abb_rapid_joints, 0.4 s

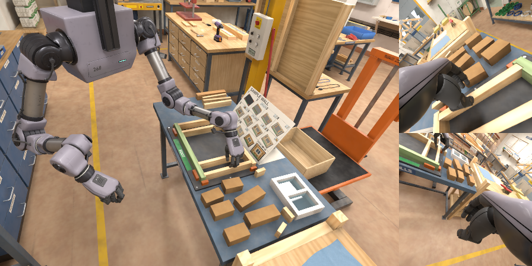R joints -12 24 127 35 -76 -13, 399 -292 160, 0 0 -100, 87 50 0, 28, tips 15 25 125, 22 68 125, 5 68 125, -11 40 66, -27 38 59. L joints 27 2 71 22 -66 -34, 617 229 86, 1 0 -100, -86 51 -1, 28, tips 15 -25 124, 22 -68 125, 5 -68 125, -11 -40 65, -27 -38 59. Torso joints 615. Base. Camera 909 -507 894, -43 64 -64, 79 61 8
T_ROB_R: MoveAbsJ [-11.5,24.5,127.0,34.9,-76.2,-13.3], vmax, fine, tool0;
T_ROB_R: g_MoveTo 28.1;
T_ROB_R: Set_thumb [14.6,25.2,124.7];
T_ROB_R: Set_index [22.4,68.4,125.5];
T_ROB_R: Set_middle [5.0,68.3,125.2];
T_ROB_R: Set_ring [-11.3,40.1,65.7];
T_ROB_R: Set_little [-27.1,37.7,59.2];
T_ROB_L: MoveAbsJ [26.5,1.6,70.9,21.5,-65.6,-34.1], vmax, fine, tool0;
T_ROB_L: g_MoveTo 28.1;
T_ROB_L: Set_thumb [14.9,-25.2,124.2];
T_ROB_L: Set_index [22.4,-68.4,125.4];
T_ROB_L: Set_middle [5.0,-68.4,125.1];
T_ROB_L: Set_ring [-11.3,-40.0,65.4];
T_ROB_L: Set_little [-27.1,-37.8,58.8];
Set_torso [615.3];
Set_base [0.0,0.0,0.0];

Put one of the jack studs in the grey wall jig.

T_ROB_R: MoveAbsJ [-12.4,21.4,122.3,33.4,-72.4,-17.8], vmax, fine, tool0;
T_ROB_R: g_MoveTo 26.1;
T_ROB_R: Set_thumb [14.6,26.2,124.7];
T_ROB_R: Set_index [22.4,67.4,125.5];
T_ROB_R: Set_middle [5.0,67.2,125.2];
T_ROB_R: Set_ring [-11.4,40.0,65.8];
T_ROB_R: Set_little [-27.2,37.8,59.1];
T_ROB_L: MoveAbsJ [19.2,3.6,85.9,22.5,-72.8,-31.1], vmax, fine, tool0;
T_ROB_L: Set_thumb [15.0,-25.1,124.2];
T_ROB_L: Set_index [22.3,-68.3,125.4];
T_ROB_L: Set_middle [5.0,-68.3,125.1];
T_ROB_L: Set_ring [-11.5,-40.0,65.4];
T_ROB_L: Set_little [-27.4,-37.9,58.7];
